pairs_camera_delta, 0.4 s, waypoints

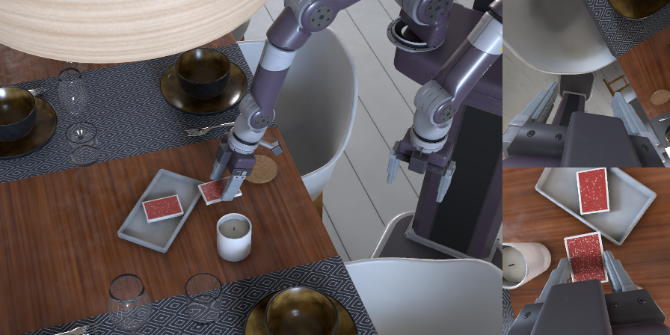R -67 42 1958, -36 74 56, -37 -67 65, 61. L 334 34 1691, -2 68 73, -89 -35 30, 94. Camera 1530, 2 -69 -73

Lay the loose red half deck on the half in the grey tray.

R: position x=-96 y=+4 z=-11 rotation rx=+0.4 ry=+1.5 rz=+1.8 grip=-6 | L: position x=-1 y=+0 z=+0
